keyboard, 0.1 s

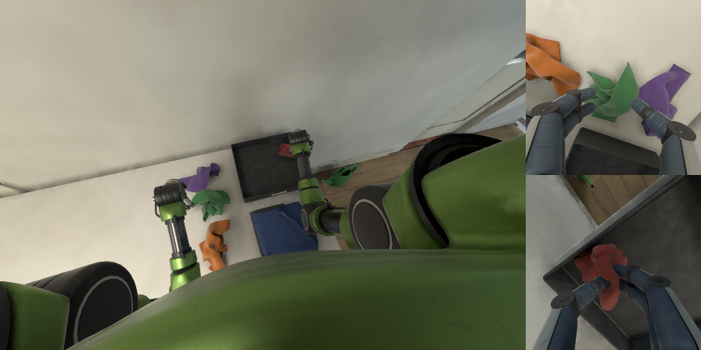R 173 832 568, -1 99 12, -24 11 -96, 2, tips 0 -11 145, 12 7 146, -12 8 146. L -348 774 252, 0 100 0, -56 0 83, 48, tips 0 33 146, 12 -32 147, -12 -32 147. Base. Camera 955, 0 90 44, 100 0 0

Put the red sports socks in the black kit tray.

R> f10 s12 i1 x2
